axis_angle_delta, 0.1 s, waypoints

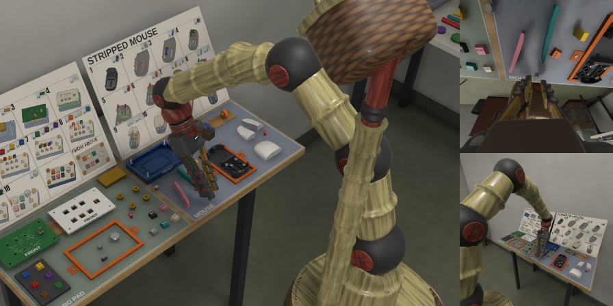R 489 122 45, -43 -18 -89, 36 -93 1, 20. Base. Camera -556 874 1327, 59 -46 -67, -57 -82 6

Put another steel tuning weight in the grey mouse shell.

position: -0.1 -0.1 -1.2
base: 0.0 0.0 0.0
